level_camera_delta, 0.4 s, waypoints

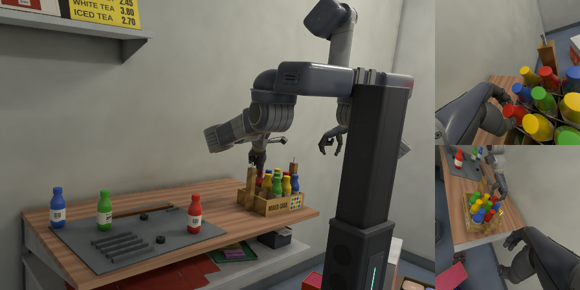R 559 318 1701, 0 100 0, -98 0 18, 38, tips 15 21 124, 24 73 125, 7 73 125, -9 40 66, -21 39 60. L 224 419 1617, 3 100 0, -6 1 -100, 23, tips 15 -26 124, 24 -64 126, 6 -64 125, -10 -43 56, -22 -42 50. Base. Camera 564, 1 19 98, 100 -8 0

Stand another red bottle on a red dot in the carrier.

R500500500500500500501t500500500i500499500m500499500r500500499l500500499 L500500500500500500502t499501500i500499500m500498500r500500500l501501501 B500500500
